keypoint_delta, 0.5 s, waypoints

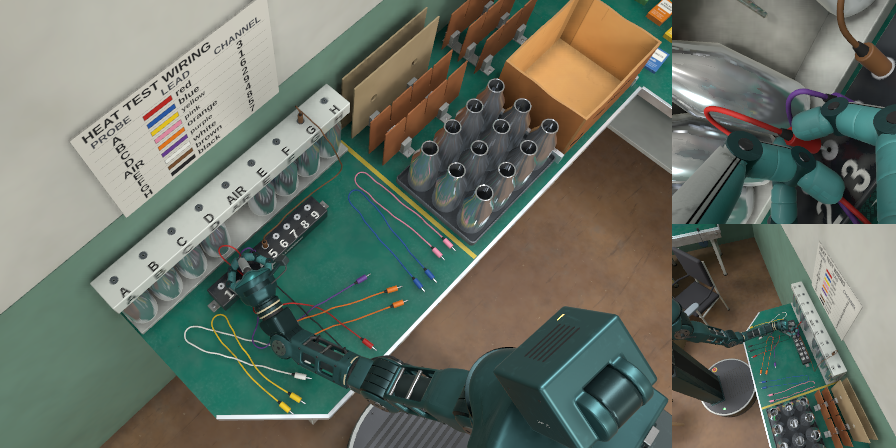R -221 1423 519, -46 35 81, 24 93 -27, 22, tips 0 30 106, 13 8 135, -11 6 136. Base. Camera 1505, 1 92 39, 100 -1 0

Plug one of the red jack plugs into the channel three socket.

R501503500503514496496486504t500500500i491495494m510495493 B500500500
